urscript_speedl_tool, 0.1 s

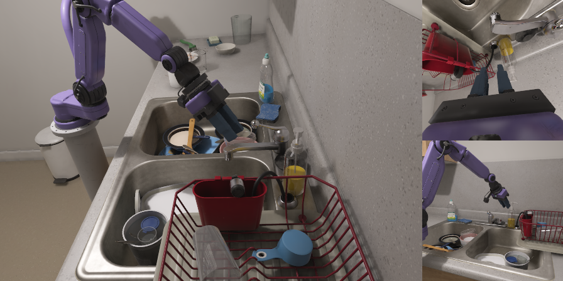R 17 419 625, 57 76 -31, 51 -3 86, 23. Camera 756, -5 57 82, 100 9 0

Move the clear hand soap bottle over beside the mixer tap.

speedl(in_tool([-0.095, 0.093, 0.028, -0.16, -0.64, -0.24]), a=5)
rq_move(192)
